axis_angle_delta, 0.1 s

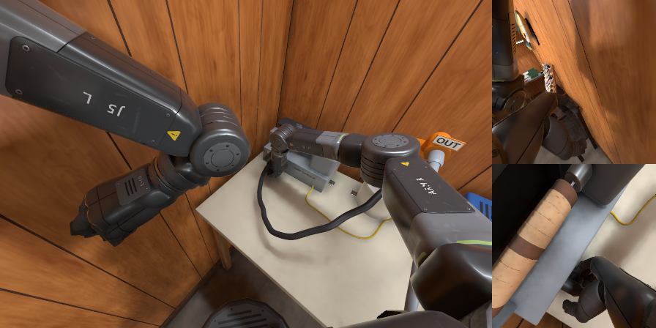R 633 -211 862, 63 36 -68, -50 -48 -72, 40, tips 15 20 124, 22 75 125, 4 75 125, -13 75 122, -28 76 110. L 260 162 1175, 15 38 -91, 41 -86 -30, 50, tips 15 -14 124, 24 -79 125, 6 -80 125, -10 -40 66, -22 -39 60. Base. Head -9 46. Camera 73 -14 1464, 68 -11 -72, -16 -99 0

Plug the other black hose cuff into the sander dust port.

right position: -0.1 0.0 0.0; rotation: -0.54 -0.36 -0.76 0.4; gripper: 4.9; thumb: 0.0 -0.5 0.0; index: -0.1 0.3 0.0; middle: 0.0 0.3 0.0; ring: 0.0 0.3 0.0; little: 0.1 0.5 -0.1
left position: 0.0 0.0 0.0; gripper: 5.0; thumb: 0.0 0.0 0.0; index: 0.0 0.0 0.0; middle: 0.1 -0.1 -0.1; ring: 0.0 0.0 0.0; little: 0.0 0.0 0.0
base: 0.0 0.0 0.0
